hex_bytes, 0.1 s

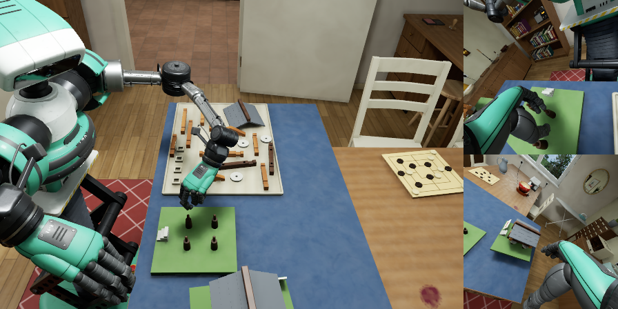R -204 514 309, 0 100 0, 99 0 -13, 96, tips 15 -12 123, 21 106 124, 4 106 125, -13 107 122, -28 104 102. L -91 804 737, -2 100 -1, 69 2 73, 27, tips 15 -25 125, 24 -68 126, 7 -68 125, -10 -40 66, -21 -39 59. Base. Camera 915, 2 64 76, 100 -3 0

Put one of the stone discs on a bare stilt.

800800800800800800000800800800800800800800800800800800800800800800808819809800800800D3480080080080180C801800800800800800800800800800800800800
